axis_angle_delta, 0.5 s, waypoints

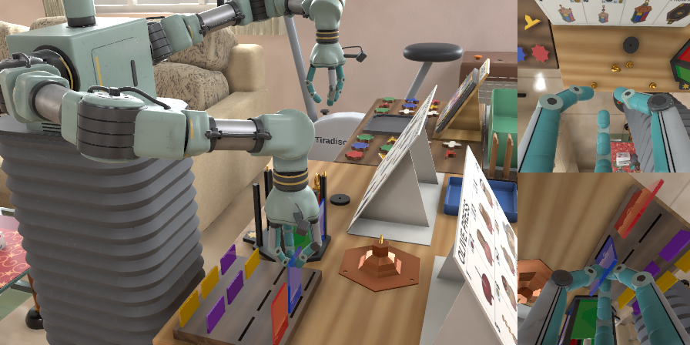R 574 -197 885, 0 0 -100, -100 -1 0, 0, tips 0 -10 146, 6 4 145, -5 4 145. L 478 385 1018, 0 0 -100, 51 -86 0, 33, tips 0 25 146, 21 -12 147, -21 -12 147. Base. Camera 852 -962 1412, -37 84 -40, 92 38 -6

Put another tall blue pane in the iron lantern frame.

right position: -5.1 7.5 13.1; rotation: 0.59 0.78 -0.22 0.4; gripper: 2.4; thumb: 0.0 2.3 -1.5; index: -2.4 -1.6 -2.1; middle: 2.6 -1.7 -2.3
left position: -0.1 0.0 0.0; gripper: 3.4; thumb: 0.0 0.0 0.0; index: 0.0 0.0 0.0; middle: 0.0 0.0 0.0
base: 0.0 0.0 0.0
